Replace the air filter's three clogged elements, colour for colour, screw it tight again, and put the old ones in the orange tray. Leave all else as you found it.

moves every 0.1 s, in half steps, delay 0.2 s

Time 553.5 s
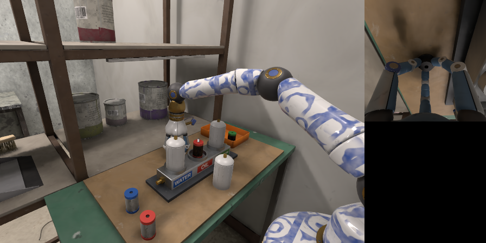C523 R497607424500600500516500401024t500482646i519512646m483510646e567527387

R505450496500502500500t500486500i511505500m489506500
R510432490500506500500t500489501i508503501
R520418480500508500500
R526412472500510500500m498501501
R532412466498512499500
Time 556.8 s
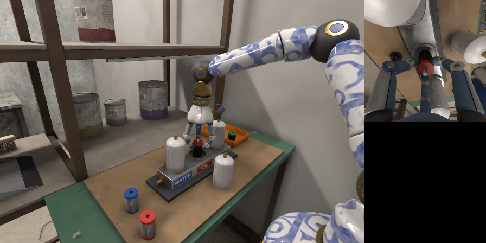C523 R518585402500600500497500400029t500477646i519511647m481511646e590498373

R500450500i487493494m512493494e508488489
R500436500e508486486
R502426501500502500500t500510496i486493493m513492494e506482482
R503426502500504500500t500511496i485492493
R515432516500508500500i485493493m514493493
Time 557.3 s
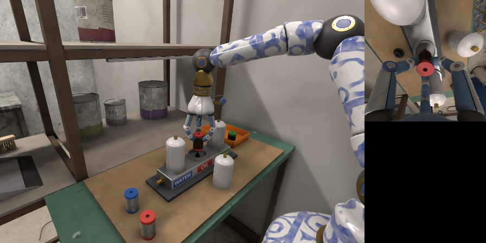C523 R518575402500600500497500400029t500477646i519511647m481511646e591496371

R531438535500514500500t500510496i486495494
R548444553498516499500i487497495
R560452564498516499500
R567466571500516500500i488498495m515489492
R570478574501518498500
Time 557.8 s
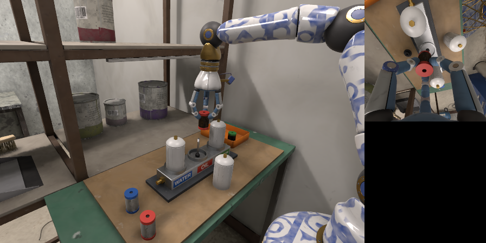C523 R524557409500600500487500401028t500478646i517508646m479513647e594492367

R567494571501518498500
R564510569500516500500i488499495e519524524
R560530567500516500500e522528528
R561546565501518498500t500505498i492502498m512492495e520528527
R560552564501518498500t500506498m513491494e519530529
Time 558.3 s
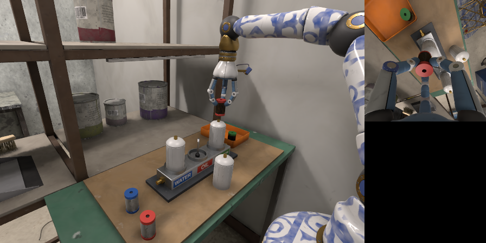C523 R541552426499600500473499404028t500478646i517508645m478512647e599495370

R561554565501516498500t500507497i491500497m515491493
R560554567501516498500t500508497i489499496m517489492
R562554568503518500500t500508496i488498495
R561552565503516500500i488499496
R559550561501516498500i489499496
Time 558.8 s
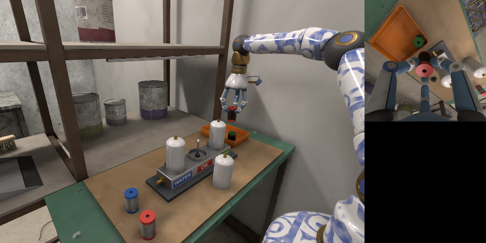C523 R559566445500600499457499410028t500479646i516510646m478512647e604505378

R547542552500516500500
R534532538502512501500
R522518524503508500500
R511508513t499506498i492500497m516491492
Rt499504499i494501499m514492494
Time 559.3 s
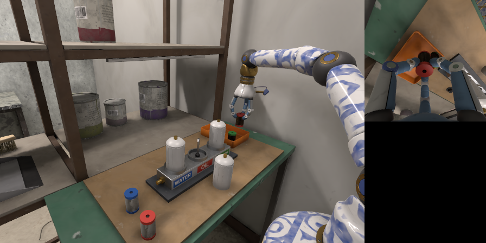C523 R572578459499600499445499416028t500479645i516510646m477512647e605516386

Rt499504499
R500500500t499504498i494501498
Rt499505498m515491492
R500502500
R504512498
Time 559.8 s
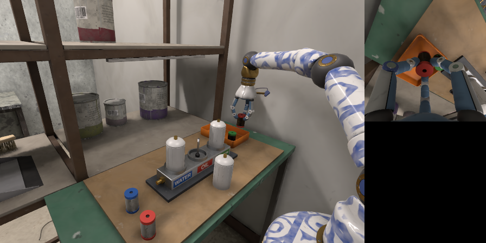C523 R574580461500600500443500418029t500478646i517510647m478512647e605517386

R508530499t499505498m513492494
R507554498e518518506
R501570498e518524509
R501564498
R500548500t499506498i492499497m515491493
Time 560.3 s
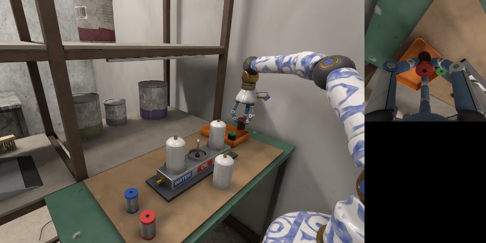C523 R575587461500600500443500418029t500478646i517510646m478512647e607519387

R500528500t499507497i491499496m517490492
R500516500t499504498i494500498m514492494
hold
R500504500t499506498i492500498m515491493
Rt499507498i491499497m516490493
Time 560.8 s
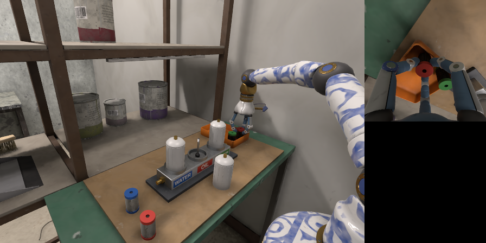C523 R575598461500600500443500418028t500478646i517510646m478512647e609523389

Rt499508497i489499496m518490491
R500500500t499508497
Rt499508497
Rt499508497i490499496
hold
R500500500
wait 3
Rt499507497i491499497m517490492
R500502500500498500500t500503499i495500499m508495497
R500504500500494500500t500499500i500501500m500500501
Ri501501500m499501500
Rt500498500i502501500m499501500
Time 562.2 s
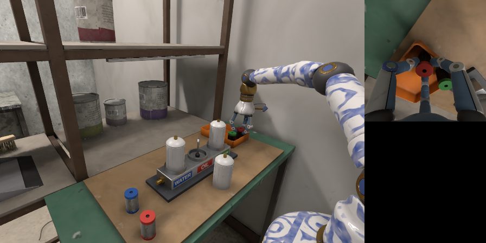C523 R575598461500600500444500417029t500478646i517510646m478512647e609523388

R500500500t500498500i502501500m499501499
R500492500t500497500i503502500m498501500
R500480500t500491500i510506500m493505499
R500466497500498500500t500490501i511506501m492505500
R492448487500492500500m494504500
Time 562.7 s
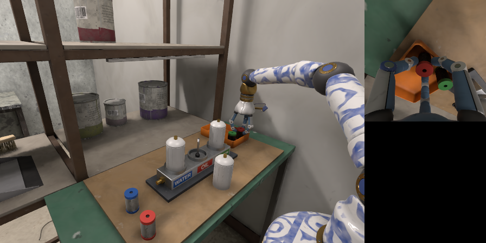C523 R575597461500600500446500416034t500475646i519512646m476513647e609523388

R482432474500488500500i506503500
R465430452500484500500t500498500i503501500
R452432433500478500500
R447436424498476499500
R444436421498476499500e500450463
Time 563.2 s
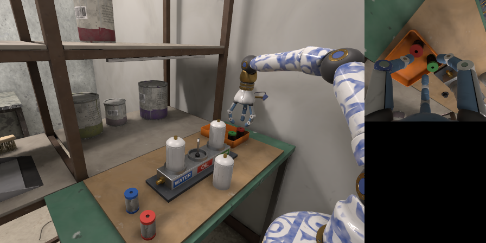C523 R571583456500600500453500412055t500465647i530518647m469518647e609513384

R444440424497478500500
R445442423499478502500
R446448425499478502500
R449458428497478500500
R445474423497476500500
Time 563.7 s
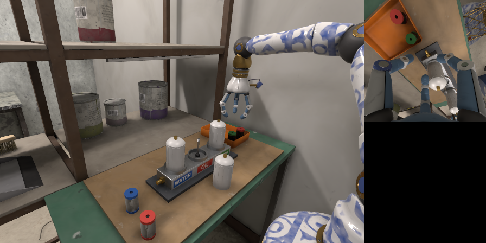C523 R555566433500600501474501403056t500464647i531518647m469518647e608499372

R438490415497476500500
R434496407497476500500
R433500409499478502500e485482479
R434502407499478502500
R434502407497478500500
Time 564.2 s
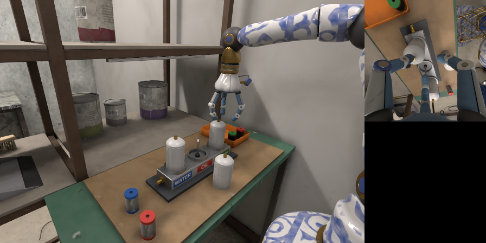C523 R539561411501600501496501400056t500464647i531518647m469518647e604490364

R434502407497478500500
R435504410499476502500
R435504410499476502500
R436504408497478500500
R434506407499478502500
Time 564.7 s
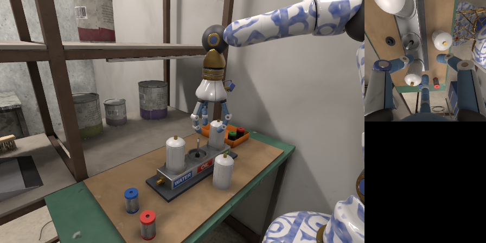C523 R522562387500600501517500401056t500464647i531518647m469518647e598486359

R435510410500478500500e453506503
R442524417500478500500
R444542421499476502500
R447554424499478502500
R446560425499478502500
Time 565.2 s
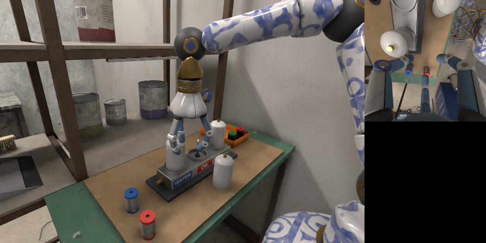C523 R505566363501600501537500407056t500464647i531518647m469518647e585487359

R447562427499478502500
R449564428499478502500
R452560430499482502500
R455554437499486502500
R465540452
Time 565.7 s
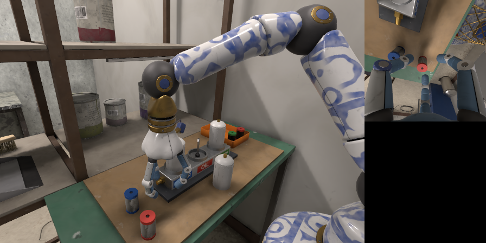C523 R490583343501600500555499417056t500464647i531518647m469518647e566494361

R480526470
R492512487
hold
hold
R500498500500498500500
